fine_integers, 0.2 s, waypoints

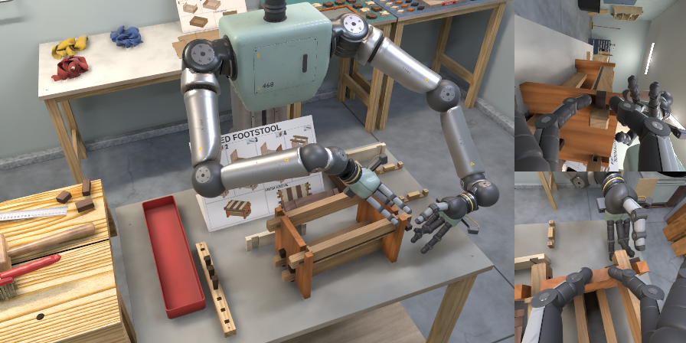R 490 172 1055, 16 72 -68, 99 -10 13, 20, tips 0 -20 145, 23 102 129, 0 18 146, -23 101 130. L 576 235 1001, 8 -99 -10, 2 -10 99, 23, tips 0 21 145, 23 -102 129, 0 -19 146, -23 -102 129. Base. Camera 1290 -478 1995, -72 24 -65, 34 94 -3
49016,17246,105496,-18262,-17527,-9250,1967,0,-1964,14495,2303,10233,12948,0,1773,14624,-2303,10141,13030,57615,23511,100119,16726,750,548,2262,0,2089,14499,2303,-10238,12891,0,-1943,14626,-2303,-10239,12938,0,0,0

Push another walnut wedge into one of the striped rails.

48869,17133,107228,-18219,-17521,-9185,2784,0,-2564,14595,2303,10226,12956,0,2223,14624,-2303,10327,12845,57727,23550,100029,16727,752,542,2247,0,2059,14430,2303,-10246,12881,0,-1986,14606,-2303,-10252,12969,2,-1,-1
